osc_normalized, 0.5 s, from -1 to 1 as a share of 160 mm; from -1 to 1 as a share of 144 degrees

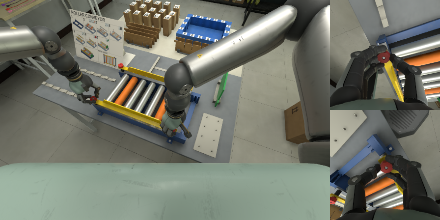R 343 -37 130, 0 -1 -100, -58 81 0, 24, tips 0 -18 144, 23 10 143, 0 23 147, -23 9 143. L 510 373 130, 0 0 -100, 71 -71 0, 24, tips 0 18 145, 23 -6 143, 0 -23 148, -23 -7 143. Base. Head 0 60. Camera 123 0 679, 50 0 -87, 0 -100 0

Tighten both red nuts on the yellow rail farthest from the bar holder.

[-0.003, 0.002, -0.001, 0.003, 0.001, -0.088, 0.86, 0.000, -0.009, 0.006, 0.000, 0.000, 0.000, 0.000, 0.000, 0.000, 0.000, 0.000, 0.000, 0.000, 0.000, 0.000, -0.001, 0.001, -0.085, 0.86, 0.000, 0.000, 0.000, 0.000, 0.000, 0.000, 0.000, 0.000, 0.000, 0.000, 0.000, 0.000, 0.000, 0.000, 0.000, 0.000, 0.000]
